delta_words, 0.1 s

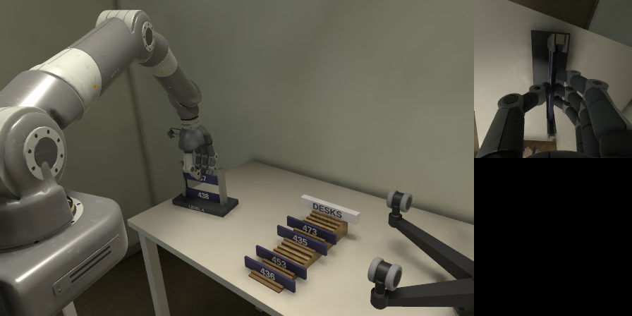R -169 529 1187, 5 100 9, 52 -10 85, 1, tips 0 -14 174, 30 11 177, 0 11 177, -30 10 177. Base. Camera 652, -3 38 93, 100 8 0

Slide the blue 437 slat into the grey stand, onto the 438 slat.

R down 26 tipaway 0 close 1t500534479i500479490m500480490r500481491 B500500500
